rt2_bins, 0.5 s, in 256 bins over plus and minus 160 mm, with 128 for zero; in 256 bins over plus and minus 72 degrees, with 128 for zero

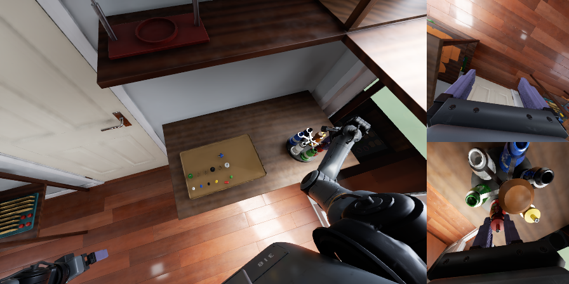R 177 -746 144, 0 0 -100, 74 -67 1, 27. L 301 438 252, 0 0 -100, 0 100 0, 94. Base. Head -31 66. Camera 211 -31 943, 35 -22 -91, -52 -85 0

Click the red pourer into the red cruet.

0 128 128 132 128 128 128 255 128 128 128 128 128 128 0 128 128 128 128 128
